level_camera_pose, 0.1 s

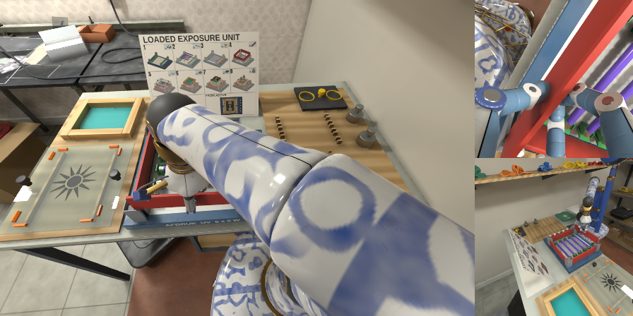R -105 447 222, -8 100 3, -12 -4 99, 2, tips 0 -12 144, 3 6 142, -6 6 142. Base. Head -5 53. Camera 580, 0 80 60, 100 0 0
R474612305492600503488496599002t500500500i500500500m500500500 B500500500 E500500

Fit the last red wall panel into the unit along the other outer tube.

R473614306494600503488496599049t500537467i465474452m538476452 E499500
